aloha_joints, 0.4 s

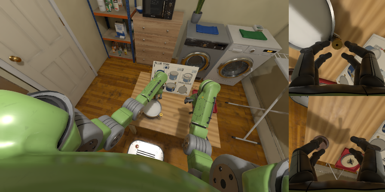R joints 6 -13 56 70 120 148 89, 479 -240 960, 0 0 -100, 91 41 0, 70, tips 18 -43 146, 18 43 147, -18 43 147, -18 -43 146. L joints -19 18 35 37 36 -110 -99, 566 26 871, 0 0 -100, 90 44 0, 36, tips 19 26 146, 18 -25 147, -18 -21 146, -18 21 145. Torso joints 803. Base. Camera 99 16 1634, 49 13 -86, 26 -97 0
[-0.340, 0.313, 0.619, 0.646, 0.621, -1.922, -1.721, 0.28, 0.019, 0.026, 0.146, 0.018, -0.025, 0.147, -0.018, -0.021, 0.146, -0.018, 0.021, 0.145, 0.107, -0.230, 0.982, 1.218, 2.090, 2.586, 1.558, 0.55, 0.018, -0.043, 0.146, 0.018, 0.043, 0.147, -0.018, 0.043, 0.147, -0.018, -0.043, 0.146, 0.803, 0.000, 0.000, 0.000]

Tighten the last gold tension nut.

[-0.311, 0.328, 0.690, 0.516, 0.596, -1.864, -0.855, 0.28, 0.019, 0.026, 0.146, 0.018, -0.026, 0.147, -0.018, -0.024, 0.147, -0.018, 0.024, 0.146, 0.107, -0.231, 0.983, 1.218, 2.090, 2.586, 1.558, 0.56, 0.018, -0.044, 0.146, 0.018, 0.044, 0.146, -0.018, 0.043, 0.147, -0.018, -0.042, 0.147, 0.803, 0.000, 0.000, 0.000]
